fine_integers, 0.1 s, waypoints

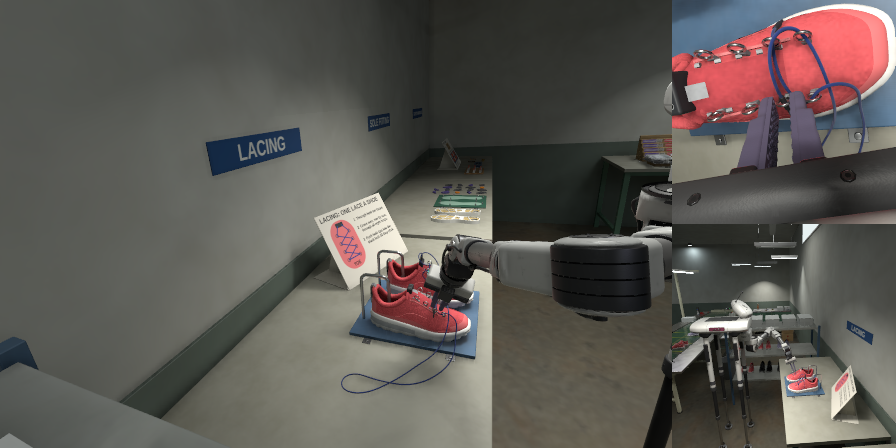R 664 -86 118, 31 -34 -89, -95 -3 -32, 12. Base. Camera 564 745 639, 40 -86 -32, -92 -39 -9
66403,-8638,11841,21117,-21830,7484,1163,0,0,0

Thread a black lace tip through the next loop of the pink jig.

66827,-7263,10178,22120,-20253,7874,1163,2,-103,0
